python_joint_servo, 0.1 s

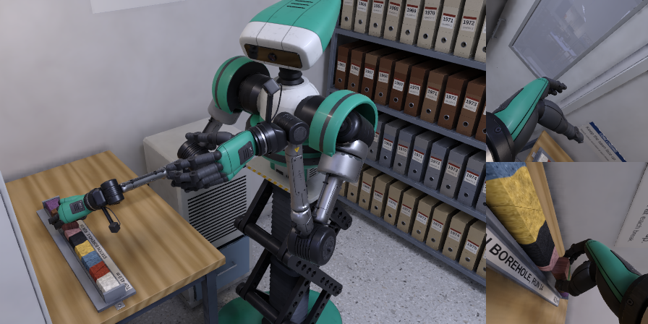R joints 23 20 -13 82 -30 -64 9, 583 -412 59, 3 -72 -69, 99 -7 11, 41, tips 15 17 124, 24 74 126, 6 73 125, -10 43 56, -22 42 51. L joints 40 12 5 136 26 -90 93, 492 173 519, 61 -78 -12, -78 -63 8, 96, tips 15 12 123, 21 -106 124, 4 -106 125, -13 -107 122, -28 -104 102. Torso joints 324. Base. Camera 878 802 924, -56 -66 -51, -76 65 -1
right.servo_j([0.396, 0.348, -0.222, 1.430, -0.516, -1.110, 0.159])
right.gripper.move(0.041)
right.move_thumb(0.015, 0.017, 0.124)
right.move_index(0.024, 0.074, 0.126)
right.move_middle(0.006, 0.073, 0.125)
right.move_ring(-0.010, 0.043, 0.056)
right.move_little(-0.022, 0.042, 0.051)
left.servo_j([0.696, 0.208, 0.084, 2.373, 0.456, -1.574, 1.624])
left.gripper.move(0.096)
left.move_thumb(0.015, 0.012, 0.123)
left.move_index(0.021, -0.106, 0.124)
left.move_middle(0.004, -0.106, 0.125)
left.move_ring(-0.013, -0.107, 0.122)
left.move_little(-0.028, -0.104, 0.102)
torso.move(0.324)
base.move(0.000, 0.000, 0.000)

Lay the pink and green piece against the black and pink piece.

right.servo_j([0.393, 0.336, -0.231, 1.395, -0.541, -1.084, 0.190])
right.gripper.move(0.026)
right.move_thumb(0.016, 0.042, 0.119)
right.move_index(0.023, 0.061, 0.123)
right.move_middle(0.006, 0.063, 0.122)
right.move_little(-0.021, 0.042, 0.051)
left.servo_j([0.695, 0.209, 0.085, 2.374, 0.457, -1.574, 1.624])
base.move(0.000, 0.000, -0.001)
